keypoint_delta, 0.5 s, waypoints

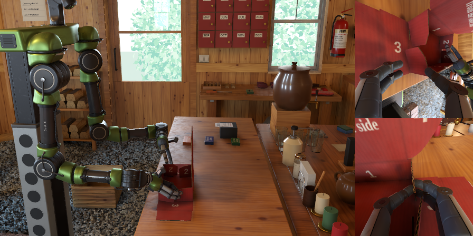R -3 788 1388, 88 48 -3, -3 0 -100, 0, tips 0 -6 143, 12 7 146, -12 8 147. L -57 770 1670, 24 67 -70, -18 -68 -71, 44, tips 0 31 146, 12 -30 146, -12 -30 147. Base. Camera 1650, 0 30 95, 100 1 0

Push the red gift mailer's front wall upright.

R497517501502495500503495500t500522487i500481491m500479489 L546495457491503500498496492t500500500i500500500m500500500 B500500500
